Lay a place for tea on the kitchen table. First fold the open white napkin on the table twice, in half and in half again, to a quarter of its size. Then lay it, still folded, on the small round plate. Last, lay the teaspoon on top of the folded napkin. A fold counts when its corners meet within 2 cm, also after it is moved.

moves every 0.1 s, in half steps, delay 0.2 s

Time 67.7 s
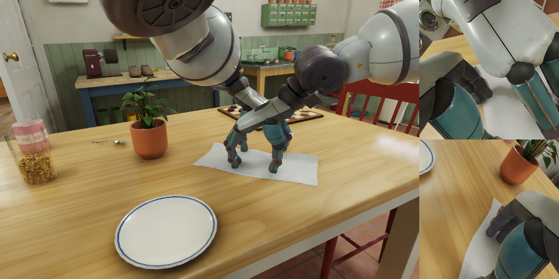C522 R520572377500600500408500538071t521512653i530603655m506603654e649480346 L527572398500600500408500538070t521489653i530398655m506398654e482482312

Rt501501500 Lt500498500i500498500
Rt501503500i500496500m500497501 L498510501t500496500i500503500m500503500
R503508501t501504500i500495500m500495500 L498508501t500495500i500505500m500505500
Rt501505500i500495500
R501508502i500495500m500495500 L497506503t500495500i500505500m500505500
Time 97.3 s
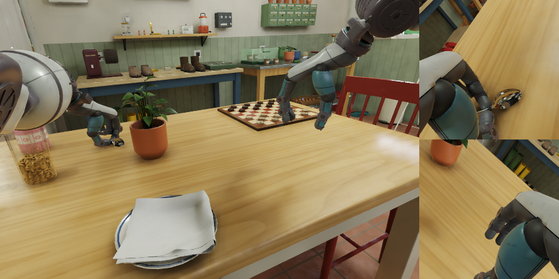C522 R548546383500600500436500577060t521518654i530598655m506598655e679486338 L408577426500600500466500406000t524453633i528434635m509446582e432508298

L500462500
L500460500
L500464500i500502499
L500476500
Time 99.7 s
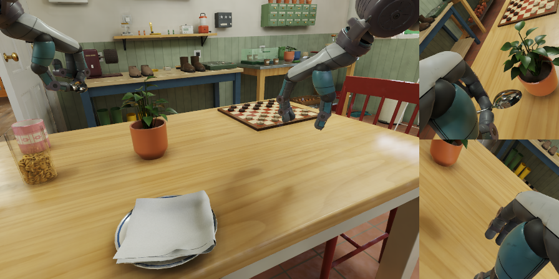C522 R548546383500600500436500577060t521518654i530598655m506598655e679486338 L412527383499600501460500408000t524453632i528435635m509445581e406513257

L557518410499508498500
L559518410497508499500
L560520413497508497500
L563524416497508497500
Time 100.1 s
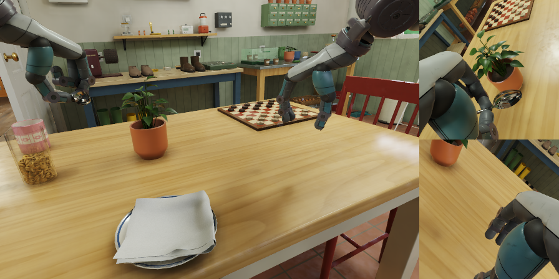C522 R549546383500600500436500577060t521518654i530598655m506598655e679486338 L424529364499600501455500411000t524453632i528435635m509445581e404518239

L569530425499506498500
L574536432499506498500
L579542438497506499500
L581544444497506499500
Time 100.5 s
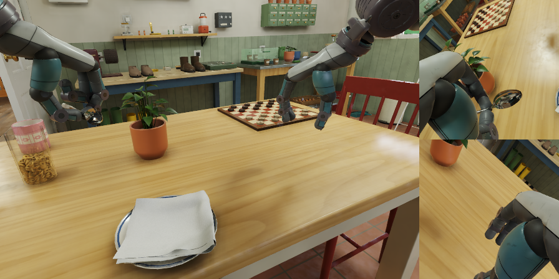C522 R549546383500600500436500577060t521518654i530598655m506598655e679486338 L436534349499600501451501413000t524453632i528435635m509445581e404521227

L582548448
L581546450499504498500
L579546451499504498500
L576548454499504498500
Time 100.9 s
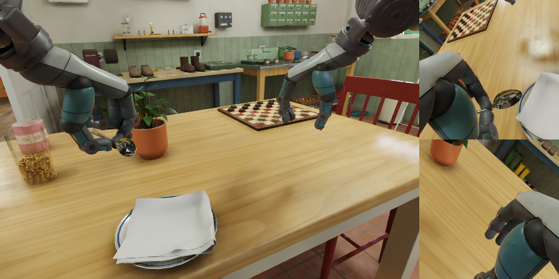C522 R549546383500600500436500577060t521518654i530598655m506598655e679486338 L456545336500600500448500415000t524453632i528435635m509445581e408527214

L570550459499504498500
L559552464
L543554474
L529556482
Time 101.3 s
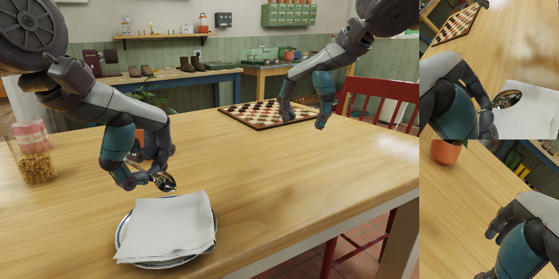C522 R549546383500600500436500577060t521518654i530598655m506598655e679486338 L471555327500600500446500416000t524453632i528435635m509445581e414532206

L517554489500502500500
L509546494
L504538499e516514487
L500532500e515512490
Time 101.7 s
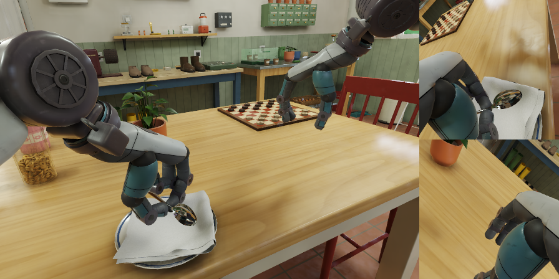C522 R549546383500600500436500577060t521518654i530598655m506598655e679486338 L475565324500600500445500416000t524453632i528435635m509445581e417534202

L500520500e509506494
Le501500497
hold
hold
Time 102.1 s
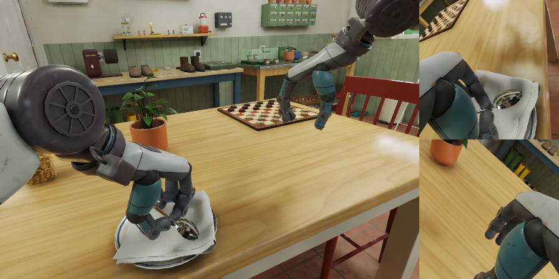C522 R549546383500600500436500577060t521518654i530598655m506598655e679486338 L475571324500600500445500416000t524453632i528435635m509445581e420536200

L500504500
L500508500
L500508500
L500506500
hold
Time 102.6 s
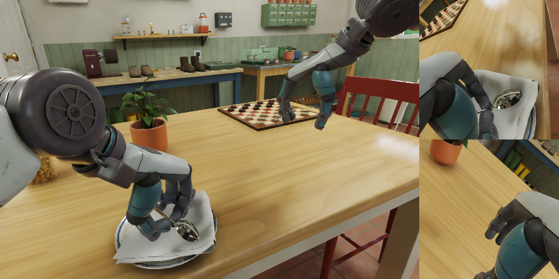C522 R549546383500600500436500577060t521518654i530598655m506598655e679486338 L475572324500600500445500416000t524453632i528435635m509445581e420536199

hold
hold
Lt500499500
Lt499500500i500501500
Lt500501500i500499500
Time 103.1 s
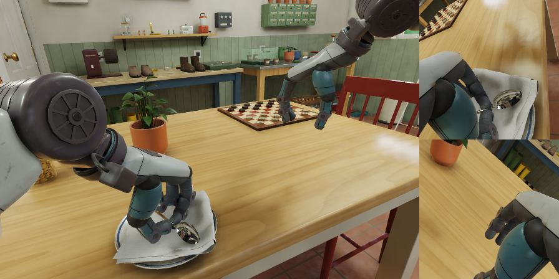C522 R549546383500600500436500577060t521518654i530598655m506598655e679486338 L475573324500600500445500416000t524453632i528435635m509445581e420536199

hold
Lt501501500i500498500
Lt501502500
Lt500506500i499494499m500500501
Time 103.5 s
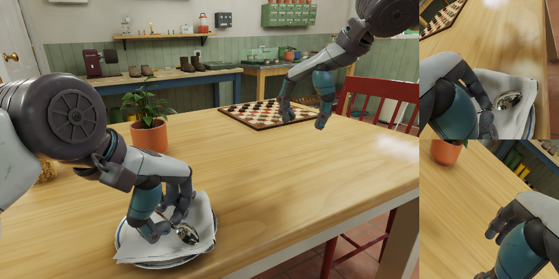C522 R549546383500600500436500577060t521518654i530598655m506598655e679486338 L475573324500600500445500416000t524454633i528433635m509445581e420536199

Lt500509501i499489500m500501506
Lm500500507
Li499494501m500500508
Lt499500500m500500506
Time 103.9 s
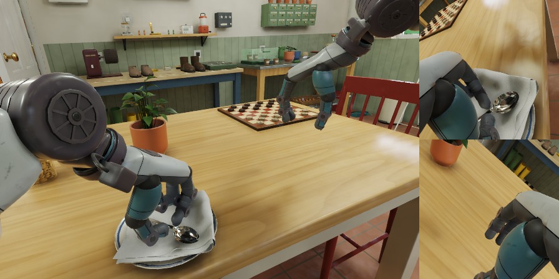C522 R549546383500600500436500577060t521518654i530598655m506598655e679486338 L475573324500600500445500416005t524461633i527425635m509446584e420536199

Lt500499500
Lm500500503
hold
hold
hold
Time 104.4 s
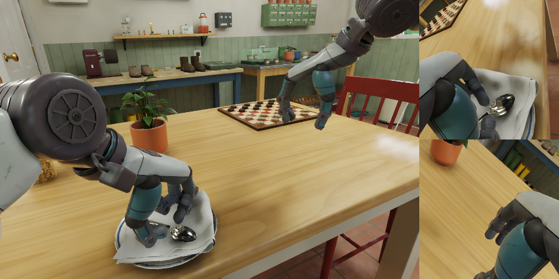C522 R549546383500600500436500577060t521518654i530598655m506598655e679486338 L475573324500600500445500416008t524462634i526422635m509446593e420536199

L500498500
hold
L500486500
L500464500
L496444500500498500500
L489432500
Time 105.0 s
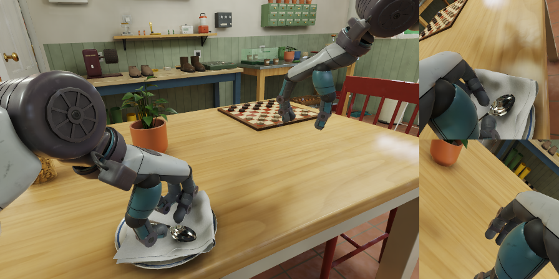C522 R549546383500600500436500577060t521518654i530598655m506598655e679486338 L475570324500600500445500416008t524462634i526422635m509446593e419536200

L473428498500496500500
L454426497500494500500
L438428495498492501500
L428426497498490501500
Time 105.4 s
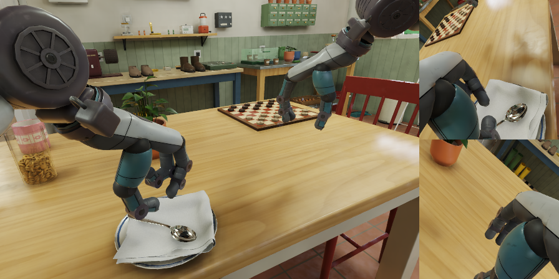C522 R549546383500600500436500577060t521518654i530598655m506598655e679486338 L472558324500600501447501415008t524462634i526422635m509446593e415532202

L421428497500490500500e463454489
L421432495500488500500
L431440495500490500500
L449454497500492500500
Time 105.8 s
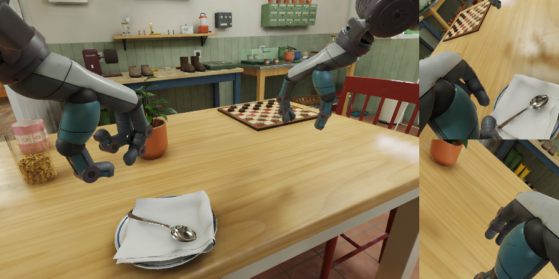C522 R549546383500600500436500577060t521518654i530598655m506598655e679486338 L455540323500600501454500411008t524462634i526422635m509446593e405520200

L467472498
hold
hold
hold
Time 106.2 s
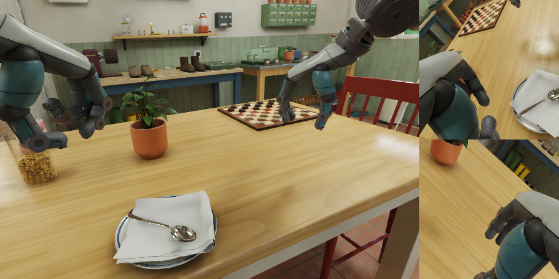C522 R549546382500600500436500577060t521518654i530598655m506598655e679486338 L445531322500600501458500409008t524462634i526422635m509446593e401515198

hold
hold
hold
hold
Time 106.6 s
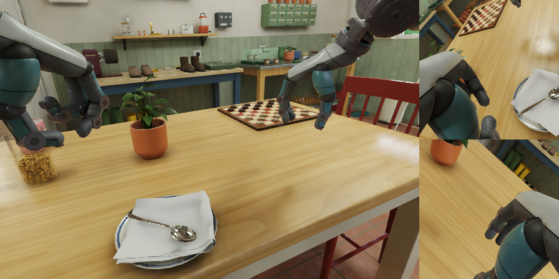C522 R548546383500600500436500577060t521518654i530598655m506598655e679486338 L446531322500600500458500409008t524462634i526422635m509446593e401515198

hold
hold
hold
hold
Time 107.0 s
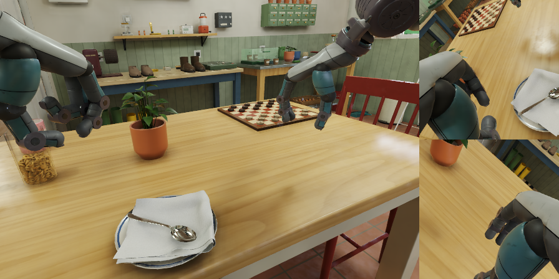C522 R548546383500600500436500577060t521518654i530598655m506598655e679486338 L446532322500600500458500409008t524462634i526422635m509446593e401515198

done
